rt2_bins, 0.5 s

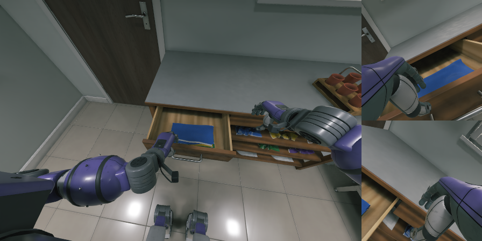R 472 -257 894, 16 1 -99, 99 6 16, 51, tips 14 14 124, 21 80 125, 4 80 125, -13 80 122. L 351 65 805, 24 -20 -95, -97 0 -25, 30, tips 15 -24 124, 21 -69 125, 4 -69 125, -13 -70 122. Base. Head 8 56. Camera 158 10 1298, 55 8 -83, 14 -99 0

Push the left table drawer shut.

0 122 92 135 129 120 131 94 128 124 128 128 131 128 128 131 128 128 131 128 102 113 114 117 93 125 175 128 128 128 128 128 128 128 128 128 128 128 128 128 128 128 128 128
